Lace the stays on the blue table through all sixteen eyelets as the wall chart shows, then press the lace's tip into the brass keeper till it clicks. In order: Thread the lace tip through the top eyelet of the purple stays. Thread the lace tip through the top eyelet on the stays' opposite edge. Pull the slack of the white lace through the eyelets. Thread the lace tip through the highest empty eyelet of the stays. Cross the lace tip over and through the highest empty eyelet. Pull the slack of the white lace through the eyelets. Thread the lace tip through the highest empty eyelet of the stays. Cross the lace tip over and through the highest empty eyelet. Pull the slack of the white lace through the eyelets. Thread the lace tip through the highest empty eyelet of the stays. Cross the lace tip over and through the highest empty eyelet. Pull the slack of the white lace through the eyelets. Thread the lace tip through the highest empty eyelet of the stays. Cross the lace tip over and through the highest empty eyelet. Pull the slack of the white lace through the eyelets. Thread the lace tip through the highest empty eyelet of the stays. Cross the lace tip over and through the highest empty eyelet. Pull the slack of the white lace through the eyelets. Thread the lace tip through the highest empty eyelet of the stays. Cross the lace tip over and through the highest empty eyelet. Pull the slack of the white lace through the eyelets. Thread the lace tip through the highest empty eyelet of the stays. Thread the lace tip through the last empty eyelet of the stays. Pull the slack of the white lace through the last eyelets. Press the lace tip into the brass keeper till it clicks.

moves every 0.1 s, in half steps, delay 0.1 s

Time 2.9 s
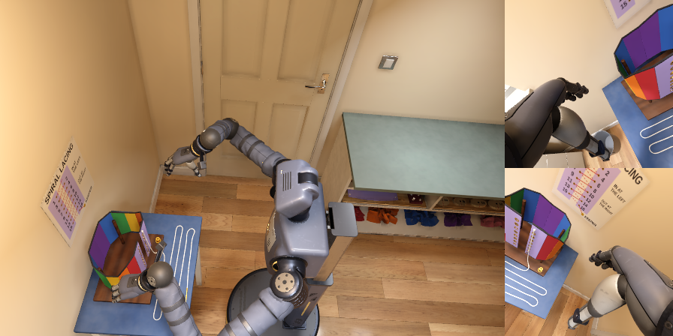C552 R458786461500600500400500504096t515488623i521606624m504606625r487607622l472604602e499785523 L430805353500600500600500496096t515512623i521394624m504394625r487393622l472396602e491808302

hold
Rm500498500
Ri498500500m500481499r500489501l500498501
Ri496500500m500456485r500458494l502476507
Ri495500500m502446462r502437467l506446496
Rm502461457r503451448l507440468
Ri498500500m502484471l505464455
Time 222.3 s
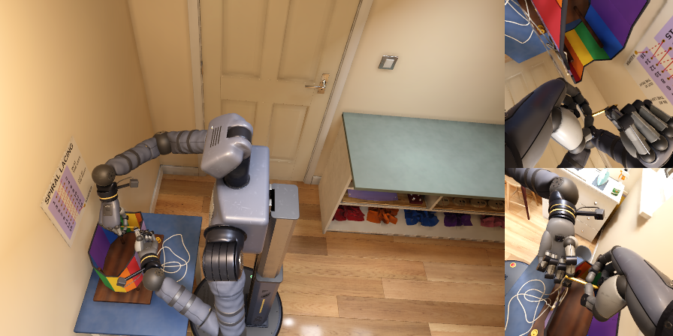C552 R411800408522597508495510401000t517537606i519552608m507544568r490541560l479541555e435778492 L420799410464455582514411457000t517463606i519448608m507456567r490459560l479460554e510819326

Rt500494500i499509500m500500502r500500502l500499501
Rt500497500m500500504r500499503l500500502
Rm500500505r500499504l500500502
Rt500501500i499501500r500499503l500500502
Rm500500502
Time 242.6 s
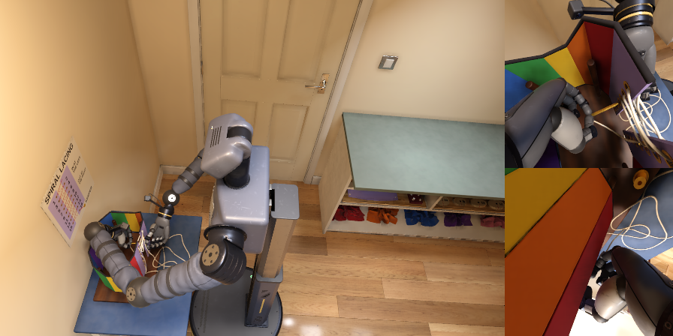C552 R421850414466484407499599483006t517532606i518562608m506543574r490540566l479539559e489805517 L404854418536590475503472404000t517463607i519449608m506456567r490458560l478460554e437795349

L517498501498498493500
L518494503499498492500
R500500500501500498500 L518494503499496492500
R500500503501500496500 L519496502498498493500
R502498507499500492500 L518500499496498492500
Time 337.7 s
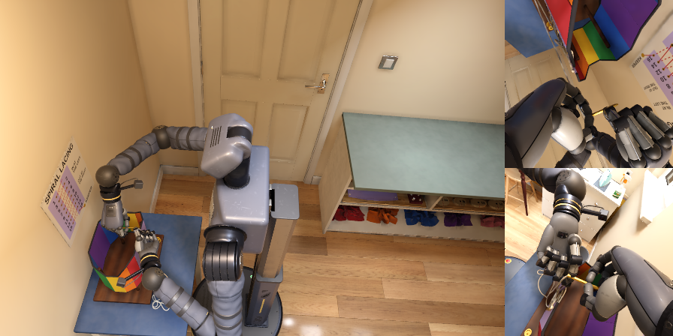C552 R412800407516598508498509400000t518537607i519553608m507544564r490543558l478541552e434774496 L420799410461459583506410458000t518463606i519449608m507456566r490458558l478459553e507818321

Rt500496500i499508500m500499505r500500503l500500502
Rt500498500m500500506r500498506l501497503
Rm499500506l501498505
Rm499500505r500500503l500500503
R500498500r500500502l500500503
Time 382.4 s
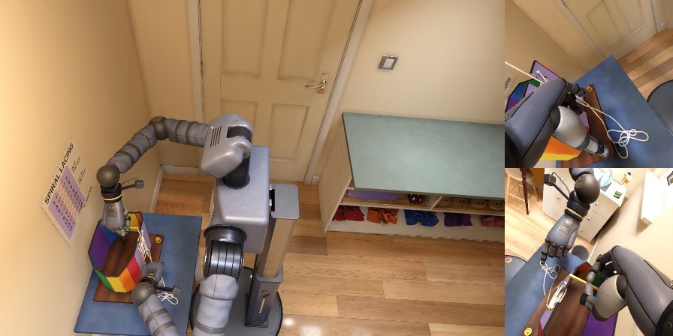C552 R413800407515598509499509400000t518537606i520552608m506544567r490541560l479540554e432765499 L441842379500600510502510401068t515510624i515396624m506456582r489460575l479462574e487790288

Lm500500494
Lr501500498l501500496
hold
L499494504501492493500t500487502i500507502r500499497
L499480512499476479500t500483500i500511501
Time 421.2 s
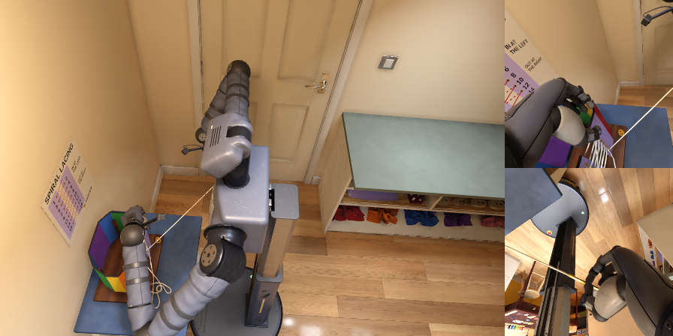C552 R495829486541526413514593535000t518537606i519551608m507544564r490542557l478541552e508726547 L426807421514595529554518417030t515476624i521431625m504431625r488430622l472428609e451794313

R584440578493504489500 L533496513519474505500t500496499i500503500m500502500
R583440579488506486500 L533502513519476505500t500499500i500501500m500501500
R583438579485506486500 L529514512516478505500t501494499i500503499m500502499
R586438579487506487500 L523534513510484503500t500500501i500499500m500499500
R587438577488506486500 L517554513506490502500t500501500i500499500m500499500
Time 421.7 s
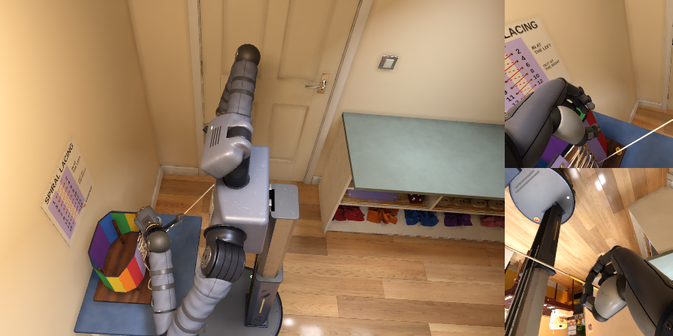C552 R517813506540518410524593529000t518537606i519551608m507544564r490542557l478541552e515704539 L434807424500588547570534437025t515473624i521434625m504433625r488432622l472430609e467806313

R585438576487506485500 L510572513e548520500
R582438577488506486500 L507582513e541514499
R582438577491504488500 L506586512e537512501
R582436577 L507586513
R582432574504496501500 L506586512
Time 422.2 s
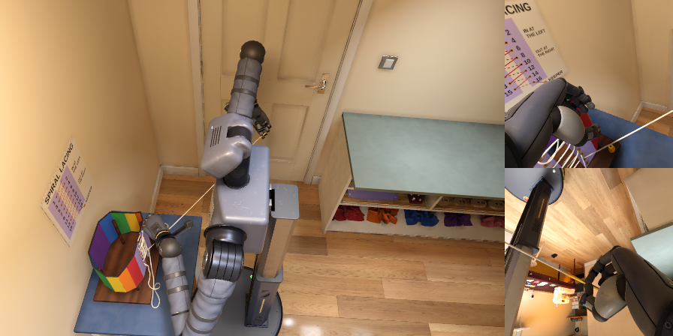C552 R540796527536504407536592518000t518537606i519551608m507544564r490542557l478541552e518698535 L437826428498587550572536441027t515474624i521433625m504432625r488432622l472430609e480812314

R580426573514492508500 L507586513
R577422570522486514500 L507586511
R566432559523486516500 L505572509
R537462531513492510500 L503538502
R511490509503496502500t500504499i501496498 L502510501
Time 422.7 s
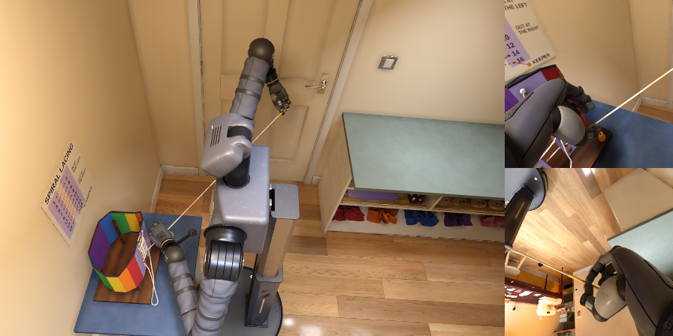C552 R561778546541520411527591532000t518537606i519551608m507544564r490542557l478541552e526690526 L439848431498587550572536441027t515474624i521433625m504432625r488432622l472430609e487815318

hold
hold
hold
hold
R501500496 L500498497
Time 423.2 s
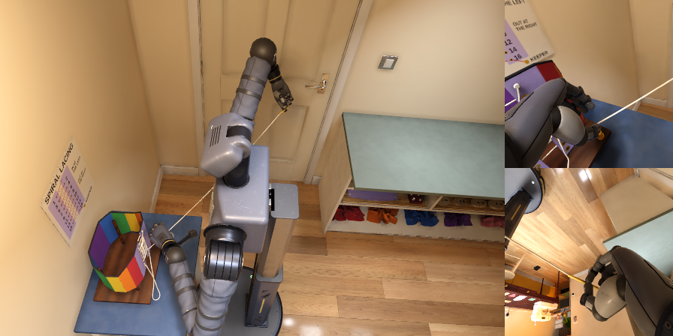C552 R562776547543521412525591534000t518538606i519551609m507544564r490542557l478541552e527689525 L439850432498587550572536441027t515474624i521433625m504432625r488432622l472430609e488816318

R500500497
L498498499
hold
hold
hold
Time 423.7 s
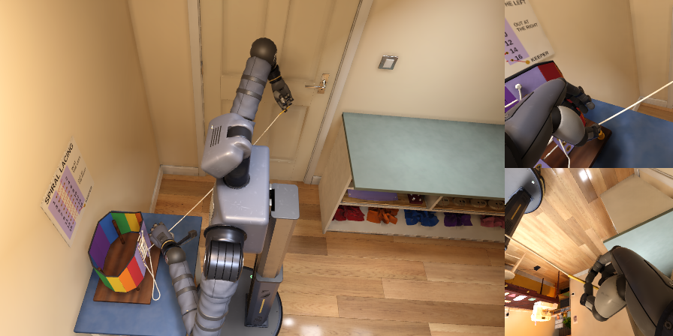C552 R562776547543521412525591534000t518538606i519551609m507544564r490542557l478541552e527689525 L439849431498587550572536441027t515474624i521433625m504432625r488432622l472430609e488815318

hold
L501514508502500501500
L501530516500498503500
L501536518501498506500
L501536518501500506500
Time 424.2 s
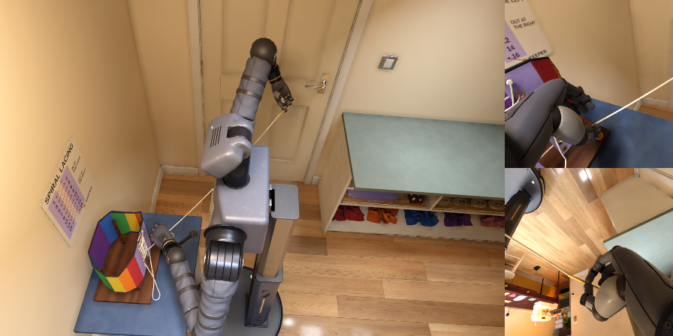C552 R562776546543521412525591534000t518538606i519551609m507544564r490542557l478541552e527689525 L439853433496587550572537441027t515474624i521433625m504432625r488432622l472430609e489817320

L501536518499500504500
L502534517499500504500
L501522508
hold
L500500500
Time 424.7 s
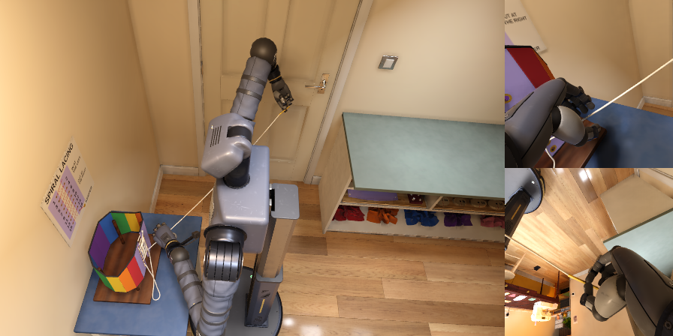C552 R562776547543521412525591534000t518538606i519551609m507544564r490542557l478541552e527689525 L439861437493586550570540441027t515474624i521433625m504432625r488432622l472430609e493819326

Lt500497500i500504500m500504500r500505500l500504500
Lt500496500i500505500m500505500l500505500
Li500505500m500505500r500506500l500505500
Ri500495496 Lt500497500i500505500m500505500r500506500l500505500
Lt500497500i500505500m500505500r500506500l500505500
Lt500497500i500505500m500505500r500506500l500505500
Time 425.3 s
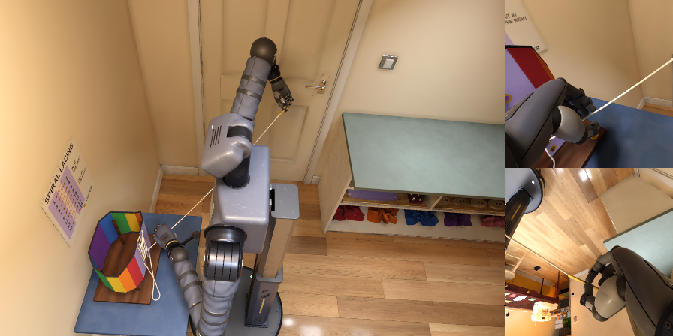C552 R562776547543521412525591534000t518538606i519551608m507544564r490542557l478541552e527689525 L439861437493586550571540441017t515470624i521439625m504438625r488439622l472436609e493820326

Lt500496500i500505500m500505500r500506500l500505500
Lt500496500i500505500m500505500r500506500l500505500
Lt500496500i500506500m500505500r500506500l500506500
Lt500496501i500506500m500505500r500506499l500506500
Lt500496500i500506499m500505500l501506500
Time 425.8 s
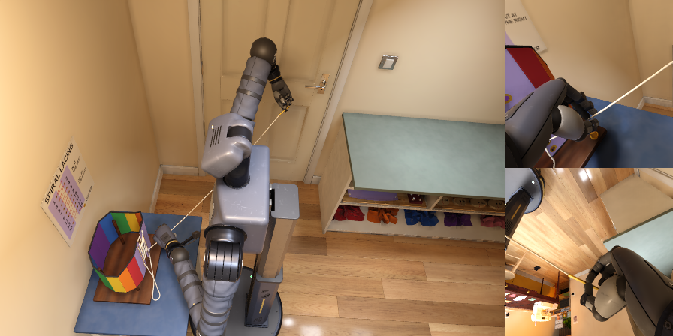C552 R562776547543521412525591534000t518538606i519551608m507544564r490542557l478541552e527689525 L439861437493586550571540441003t515465624i521446626m504446625r488449622l472444609e493820326

Lt500495500i500505499m500505500l501505500
Lt500494500i500503499m500504500r500501500
Lt500494500
Lt500493499
Li500502499
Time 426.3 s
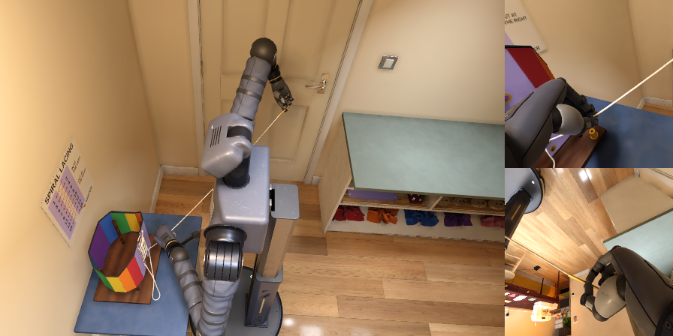C552 R562776547543521412525591534000t518538606i519551608m507544564r490542557l478541552e527689525 L439861437493586550571540441000t515460626i521450626m504452626r488453621l473451609e493820326

Lt500491497i499505498m500503498
Lt501488495i499507497m500504498
Lt501487495i499508497
Lm501503498
hold
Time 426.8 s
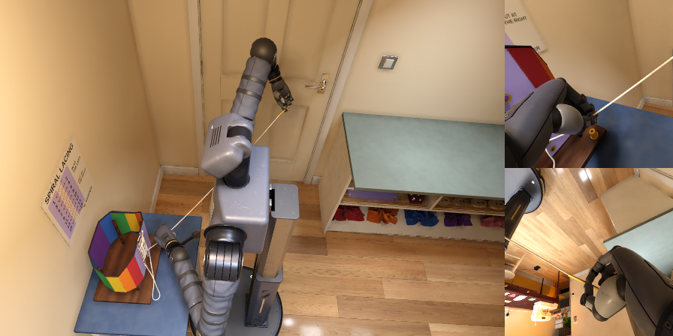C552 R562776547543521412525591534000t518538606i519551608m507544564r490542557l478541552e527689525 L439861437493586550571540441000t515457624i522450625m504454625r488453621l473452609e493820326

hold
R473526492497494520500 L502460494506504489500
R445552486494488541500 L504422488512508479500
R433562481493484548500 L505406486512510474500e423462446
R435560483493484548500 L507408488514510473500
R434560484493484548500 L507408488514512473500
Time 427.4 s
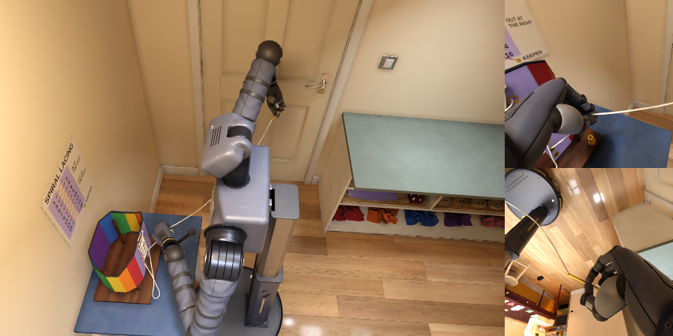C552 R553785544543528414501595532000t518538606i519551608m507544564r490542557l478541552e533691525 L440848436505583555572535440000t515456624i522450626m504454625r488453621l473452609e483815319

R435562485493486548500 L507408488514512473500
R437564484493486548500 L506406489514510473500
R437562484493486548500 L507408488514510473500
R437562484493484548500 L508406486514512473500
R437562484492484547500e527562518 L505404484514512475500
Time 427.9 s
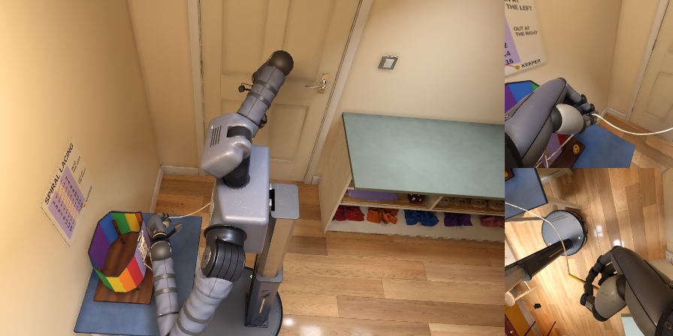C552 R535802540540541418456587522000t518538606i519551608m507544564r490542557l478541552e545703527 L443823433530571563574524437000t515456624i522450626m504454625r488453622l473452609e467803309

R435558483493484545500e519562518 L503398477514510478500
R432552480496484545500e516560515 L500392470516510479500
R422536470499482537500 L499386466516510482500
R412518460505480526500 L498384463518508483500
R398498449512478517500 L499384462518508483500
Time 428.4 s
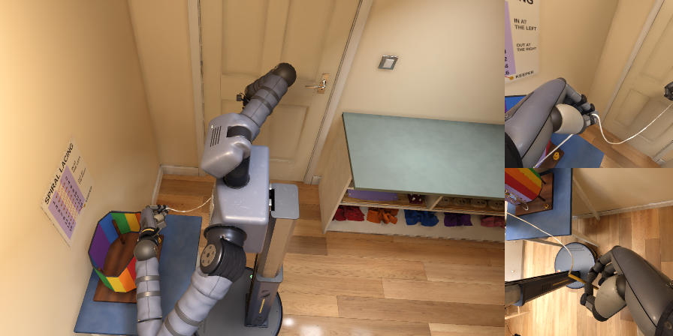C552 R517817535535552422423564508000t518538606i519551608m507544564r490542557l478541552e549718531 L444795426549555568572518433000t515456624i522450626m504454625r487453622l473452609e457788300

R389482441517476511500 L498384460518508483500
R385472436519474508500 L498382460517510485500
R383470435521474506500 L499384462515510484500
R383470435521474506500 L500384464516510482500
R391472438519476505500 L499392466517508485500
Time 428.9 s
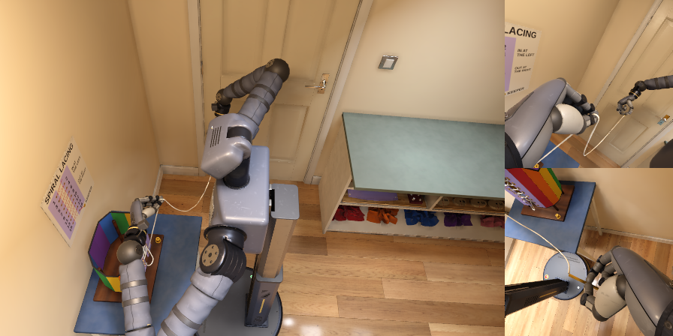C552 R488813521545566440417555498000t518538606i519551608m507544564r490542557l478541552e541715535 L444763416560537570570519431000t515456624i522450626m504454625r487452622l473452609e456776293

R431482462512486504500 L499432479510504490500
R475494486 L501474493504502495500
hold
L504500501
hold
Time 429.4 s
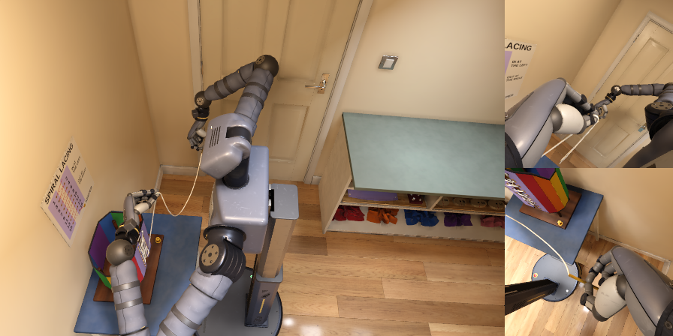C552 R472810513550572452416553493000t518538606i519551608m507544564r490542557l478541552e533715539 L444748411565527571568519429000t515456624i522450626m504454625r488453622l473452609e455774292

L498502499501500498500
hold
R499498502
hold
hold
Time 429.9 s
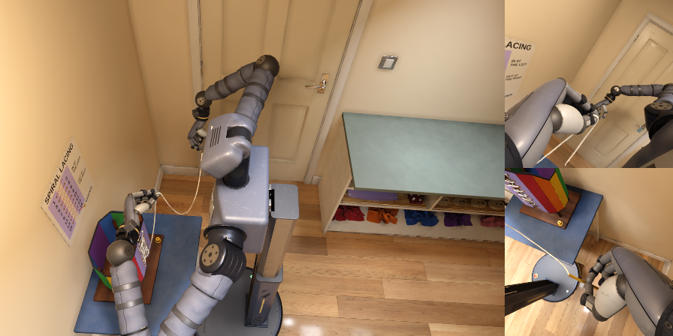C552 R473810513549572451416553493000t518538606i519551608m507544564r490542557l478541552e533715539 L444748411566527571568519430000t515456624i522450626m504454625r488453622l473452609e456774292

hold
hold
hold
hold
hold
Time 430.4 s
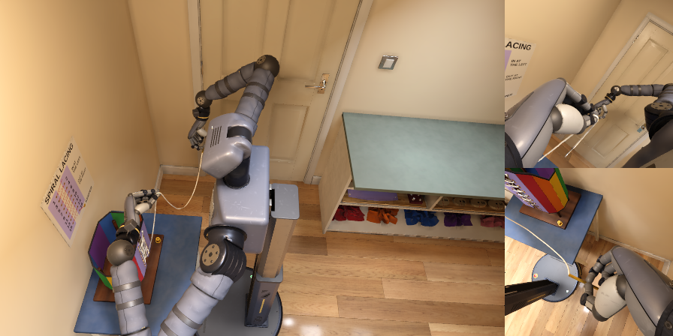C552 R473810513549572451416553493000t518538606i519551608m507544564r490542557l478541552e533715539 L444748411566527571568519430000t515456624i522450626m504454625r488453622l473452609e456774292

hold
Rt500502499i501495496
L500498500
L500494500
L503490500
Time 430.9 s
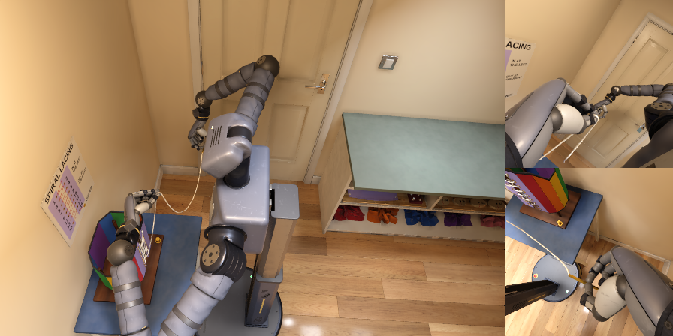C552 R473810513549572451416553493000t518537606i519551608m507544564r490542557l478541552e533715539 L444748411566527571568519430000t515456624i522450626m504454625r488453622l473452609e456774292

L503488500e495486496
R500500500 L503488500
L503488500
L504488498
L501488498
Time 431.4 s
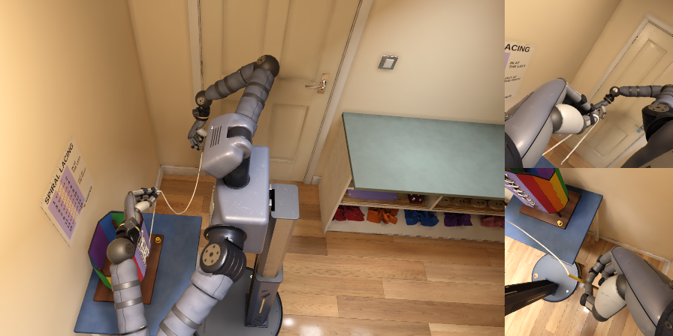C552 R473810513549572451416553493000t518537606i519551608m507544564r490542557l478541552e533715539 L445745411566527571568519430000t515456624i522450626m504454625r488453622l473452609e454772292

L501490498
L501488498
L504488498
L504488498
L503488500
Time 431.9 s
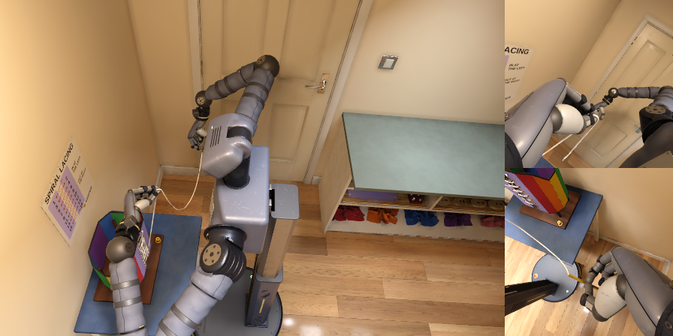C552 R473810513549572451416553493000t518537606i519551608m507544564r490542557l478541552e533715539 L445742411566527571568518429000t515456624i522450626m504454625r488453622l473452609e454770291

L503488500
L503488500
L504488498
L504486498
L504486498
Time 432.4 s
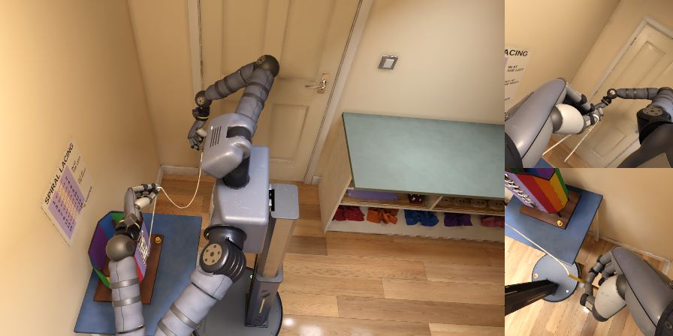C552 R473810513549572451416553493000t518537606i519551608m507544564r490542557l478541552e533715539 L446739411566527571568519429000t515456624i522450626m504454625r487452622l473452609e453768291

L503500500
hold
hold
L501498498
hold
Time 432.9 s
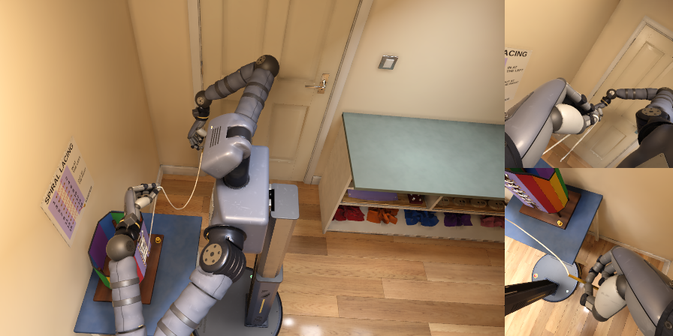C552 R473810513549572451416553493000t518537606i519551608m507544564r490542557l478541552e533715539 L446739411566527571568519430000t515456624i522450626m504453625r487452622l473452609e453768291

hold
hold
hold
hold
hold
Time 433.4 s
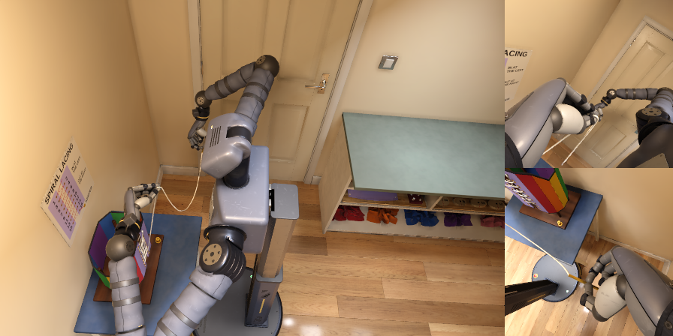C552 R472810513549572451416553493000t518537606i519551608m507544564r490542557l478541552e533715539 L446739411566527571568519430000t515456624i522450626m504453625r487452622l473452609e453768291

hold
hold
hold
R454488472509488502500 L500542487492504514500
R406476442518476503500 L498584473484508528500
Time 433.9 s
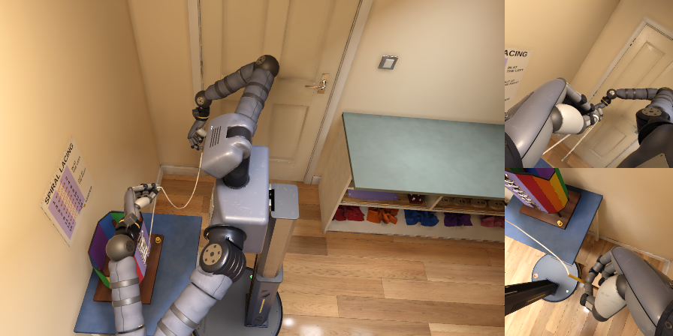C552 R473810513549572451416553493000t518537606i519551608m507544564r490542557l478541552e533715539 L446739411566527571568519430000t515456624i522450626m504453625r487452622l473452609e453768291

R383472429520472503500 L493606467480510532500
R383472429519472505500 L489606466480510535500
R396476425514470508500 L492604468480510535500
R417480421509468512500 L498602470479512534500e529500482
R441486413502464514500 L503604470479512534500
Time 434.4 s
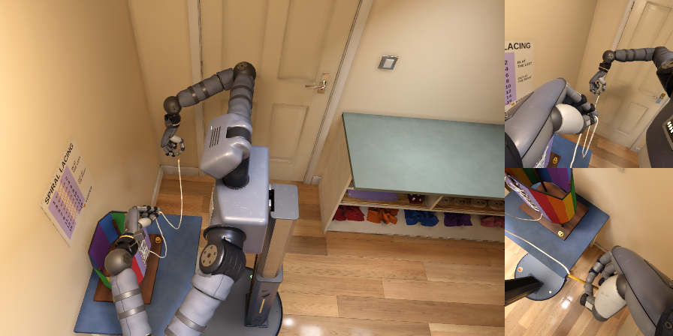C552 R446804497555580476417552481000t518537606i519551608m507544564r490542557l478541552e510734548 L444765402559555559556525421000t515456624i522450626m504454625r488453622l473452609e462774288

R458492404496460515500 L502604468479510534500
R467496399493458515500e409582477 L499604469480510532500
R470496395492458514500e408572469 L497604468481510534500
R470496395492456514500e405562462 L497604468480510535500
R470496398489456514500e407556453 L499604469479510534500l500499500
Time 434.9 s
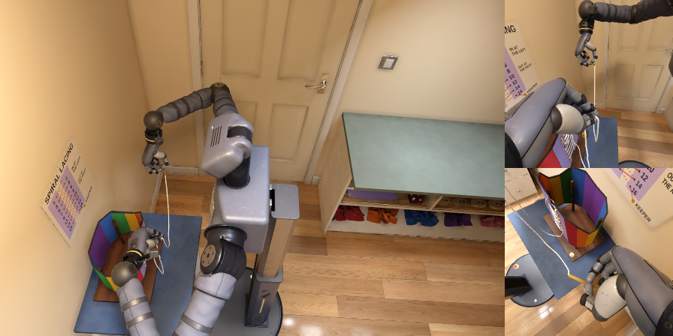C552 R433801473550587493423540450000t518537606i519551608m507544564r490542557l478541552e484759544 L444794394543580542540524412000t515456624i522450626m504454625r488453622l473452609e470774284

R472496400489456514500e409556442 L499604469479510534500t501499499i499500500m499494501r499492501l499494501
R474498399491458515500e414546438 L500604470480510535500t500517501i501484501m499481502r499481502l497479502
R474498399491458515500e417540431 L500606470481510534500t500526500i500474500m499468502r499470501l499472500
R472496400491458515500e421532426 L500606470480510532500t500526500i499476499m500478500r500480499
R472496400491458515500e424524421 L499606469479508534500i499485498m501489498r501491498
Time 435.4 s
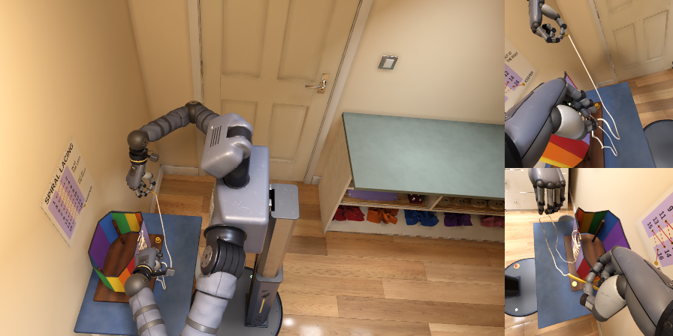C552 R425801446538592504446526420000t518537606i519551608m507544564r490542557l478541552e460772529 L442823385518596523525518405020t515470625i522436627m503435627r486434623l470432611e476776282

R472496400491456515500 L499598472483508532500t500507500m501495499r501494499l501494499
R473498401489456514500 L502562481490506520500i500498500
R473498401489458514500
R472498402491458515500 L500502500499500502500r500499500
R474496409492460514500
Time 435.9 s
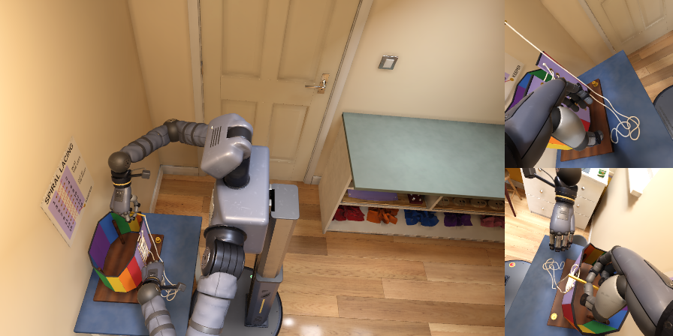C552 R417800419523597508479513403000t518537606i519551608m507544564r490542557l478541552e441777506 L441843379498599510516510402050t515486625i521421625m504421626r487420622l472419609e481779282

R484498442494476508500
R496498479496492505500
hold
hold
hold
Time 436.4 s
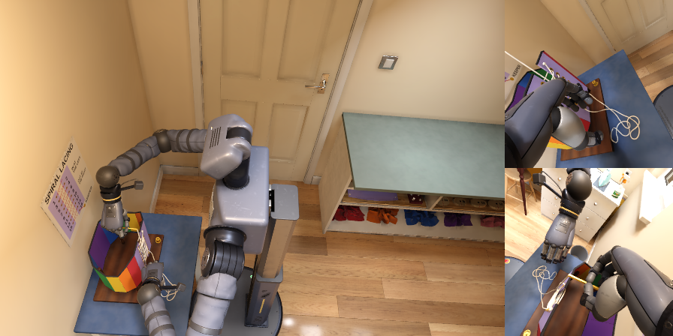C552 R413800406515599508498508400000t518537606i519551608m507544564r490542557l478541552e435777494 L441843379498599510516510402050t515486625i521421625m504421626r487420622l472419609e481779282

hold
hold
L498502499
hold
hold
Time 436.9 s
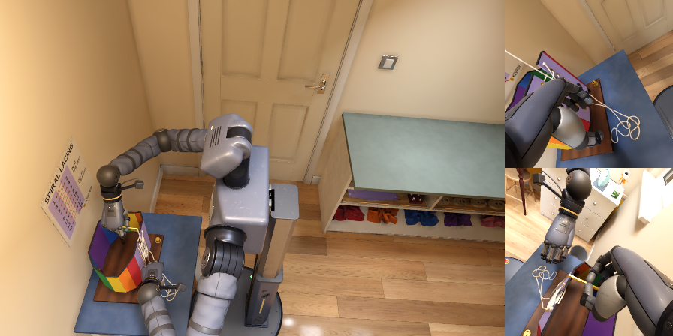C552 R413800407515599508497508400000t518537606i519551608m507544564r490542557l478541552e435777495 L441843379498599510516510402050t515486625i521421625m504421626r487420622l472419609e481779282

hold
hold
hold
Lt500501500i500498500m500501499
Lt500507501i498491501m500513493r500507498l501502500
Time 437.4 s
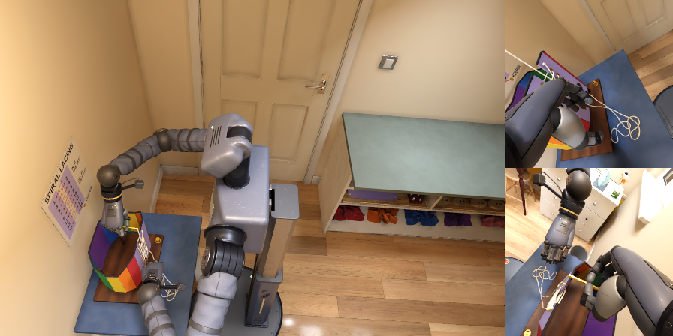C552 R413800407515599508497508400000t518537606i519551608m507544564r490542557l478541552e435777495 L441843379498599510516510402050t515486625i521421625m504421626r487420622l472419609e481779282

Lt500516501i496482501m501529477r501527486l503518497
Lt500521499i495479498m502532459r502536466l507539480
Lt500518497i496485497m501519463r502528453l506538459
Lm500506479r502512465l505518459
Li499497499m501501490r501502484l501503476
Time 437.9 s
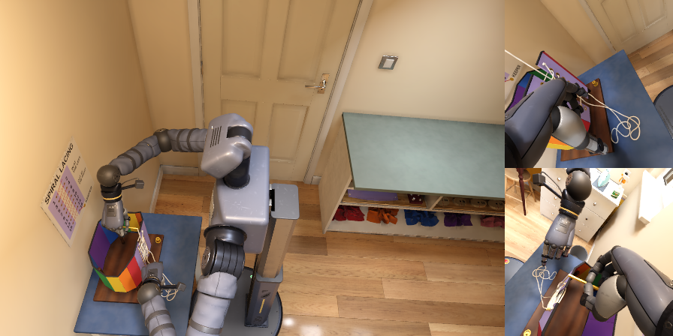C552 R413800407515599508497508400000t518537606i519551608m507544564r490542557l478541552e435777495 L441843379498599510516510402065t515507624i516397625m506456585r489458586l479458587e481779282

Ll500499490
Lm501500496r500500498
Lr500500498
L499496502500496497500t500489502i500511502r500500497l500500499
L497482508499480489500t500484500i500518498
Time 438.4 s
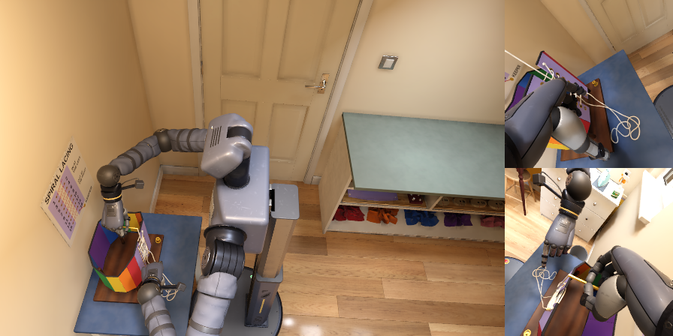C552 R413800407515599508497508400000t518537606i519551608m507544564r490542557l478541552e435777495 L441843379498599510516510402071t515512623i515395624m507457574r490460569l479461561e481779282

L495468514499462479500t500484496i500515496
L492462517499454472500t500488490i500512487
L491464515498454470500t501488484i501511485
L491464515498454470500t501489487i501511489
L493464515499454472500t501487492i501510495
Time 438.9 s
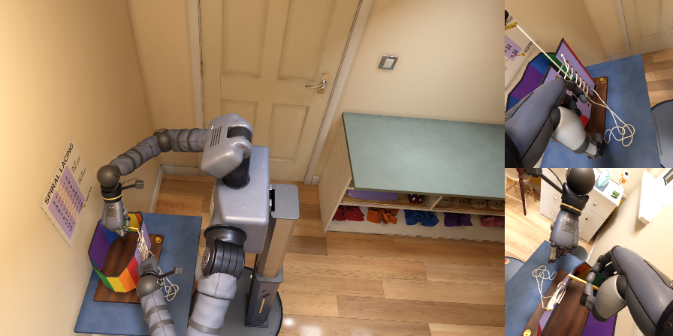C552 R413800407515599508497508400000t518537606i519551608m507544564r490542557l478541552e435777495 L440836382514598511547503412035t516489614i516420612m507457574r490460567l479461560e480782284

L493462515499454472500t501490497i501510499
L493462515499454472500t501489500i501511500
L493464515498452473500t501493500i501505500
L493466515496454472500i501504500
L493464515498454470500t500501500i500501500
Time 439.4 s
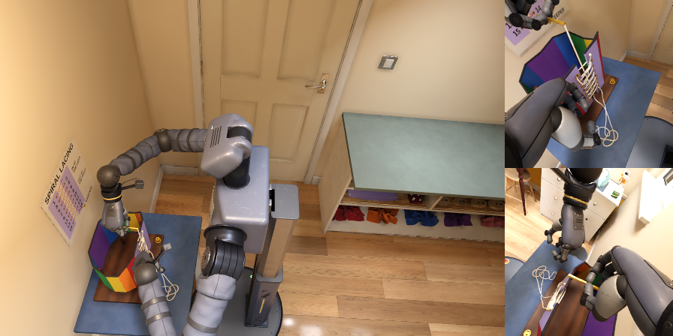C552 R413800407515599508497508400000t518537606i519551608m507544564r490542557l478541552e435777495 L439826386533592520578485439010t517472607i518436608m507457574r490460567l479461560e476787289

L493464512499454472500t499504499i500504499m500500499r500499498l500500499
L493464512499454472500t500499500i500501500m499500500r500499499
L495464514498454470500t500499500i500501500
L496464515498454470500t500496499i500502499m500500499r500500499l500500499
L496466515499454472500t501500500i500501500m500500501r500500501l500500501
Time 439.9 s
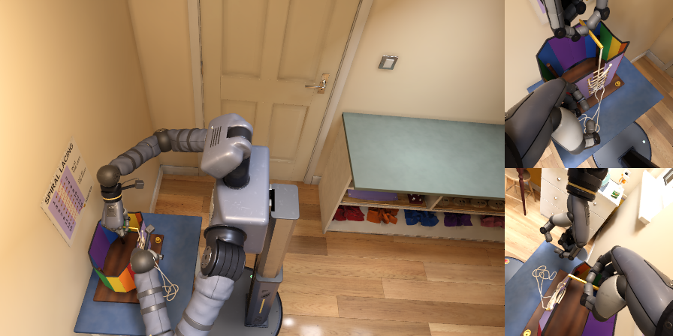C552 R413800407515599508497508400000t518537606i519551608m507544564r490542557l478541552e435777495 L438816390544582536589462476008t517471606i518438608m506457574r490459565l479461559e468792296

L495466514499454472500t500498499i500502499m500499500r499500500l501500500
L495468514500456470500t500500501i500499501m500499501r500500501l500500501
L493472512506458472500t500499501
L491478508514462473500m500500501
L489488507524466473500t500499500
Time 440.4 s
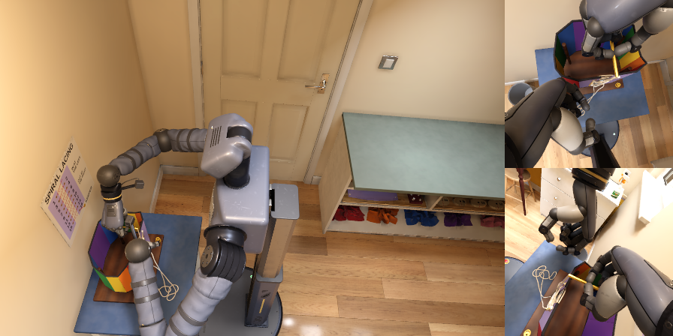C552 R413800407515599508497508400000t518537606i519551608m507544564r490542557l478541552e435777495 L436807395546569556579439511007t517469606i518438608m506456574r490460566l479461560e461795304

L488496506531468473500
L486500505535468474500
L486502505538468477500
L486504505538470477500
L488504506538470477500
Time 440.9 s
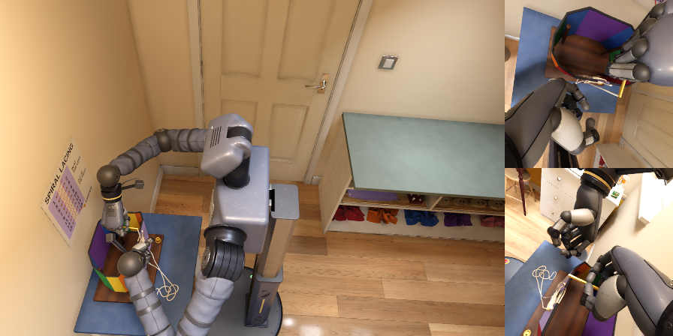C552 R413800407515599508497508400000t518537606i519551608m507544564r490542557l478541552e435777495 L433804397538539584557419512006t518468607i518438608m506456574r490460566l478461560e472800301

L487504507538468477500
L488504509538470477500
L488502509538470477500
L488502509538468477500
L489504511538468477500
